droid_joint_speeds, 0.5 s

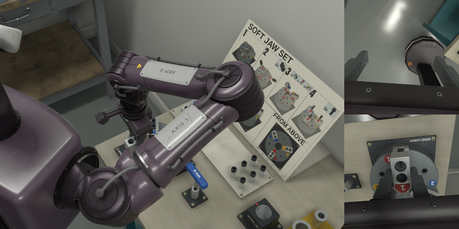R joints 114 25 -113 123 -68 12 33, 366 -67 1001, 0 -1 -100, 46 89 0, 28. L joints -25 145 26 89 -78 48 120, 496 347 1213, 0 0 -100, 0 -100 0, 110. Torso joints 777. Base. Camera -191 -500 1973, 55 31 -78, 51 -86 1

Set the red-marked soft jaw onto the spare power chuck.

[-0.03, -0.01, -0.02, -0.01, 0.01, -0.03, 0.00, 1.00, 0.00, 0.00, 0.00, 0.00, 0.00, 0.00, 0.00, 0.00, 0.000, 0.000, 0.000, 0.000]
